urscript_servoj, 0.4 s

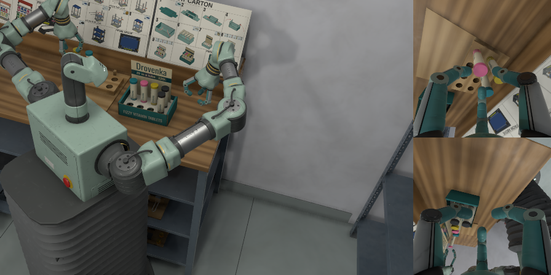R joints 103 16 -87 70 -99 111 7, 535 -6 190, -17 30 -94, -96 -26 9, 37, tips 0 -27 132, 23 13 133, -23 13 133. L joints 109 91 -84 102 -143 138 48, 353 575 176, 14 7 -99, 0 100 8, 44, tips 0 30 146, 26 -15 146, -26 -15 147. Torso joints 316. Base. Camera -488 -899 1232, 58 46 -68, 69 -72 11
servoj([1.7927, 0.2744, -1.5189, 1.2230, -1.7224, 1.9318, 0.1191]) # right
rq_move(188) # right
set_thumb([0.000, -0.027, 0.132]) # right
set_index([0.023, 0.013, 0.133]) # right
set_middle([-0.023, 0.013, 0.133]) # right
servoj([1.9081, 1.5799, -1.4637, 1.7853, -2.4968, 2.4017, 0.8418]) # left
rq_move(176) # left
set_thumb([0.000, 0.030, 0.146]) # left
set_index([0.026, -0.015, 0.146]) # left
set_middle([-0.026, -0.015, 0.147]) # left
set_torso([0.316])
set_base([0.000, 0.000, 0.0000])

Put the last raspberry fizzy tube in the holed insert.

rq_move(187) # right
set_thumb([0.000, -0.027, 0.133]) # right
set_middle([-0.024, 0.013, 0.133]) # right
servoj([1.8593, 1.6141, -1.5010, 1.8278, -2.4179, 2.2498, 0.9528]) # left
rq_move(198) # left
set_thumb([0.000, 0.023, 0.146]) # left
set_index([0.020, -0.012, 0.146]) # left
set_middle([-0.020, -0.012, 0.147]) # left
set_base([0.000, 0.000, 0.0002])
